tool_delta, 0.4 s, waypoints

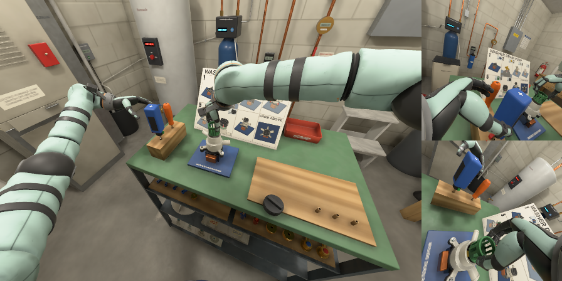R 1 302 410, 4 100 2, -38 0 92, 36, tips 13 13 104, 20 62 106, 6 61 105. L -260 289 484, 79 43 -43, -46 -5 -89, 70, tips 13 2 105, 20 -80 105, 5 -81 105. Base. Head 10 32. Camera 480, -2 68 73, 100 3 0

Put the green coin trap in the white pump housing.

R499502504500503500485t500509499i500497499m500495498 L500500500500500500501t500500500i500499500m500500500 B500500500
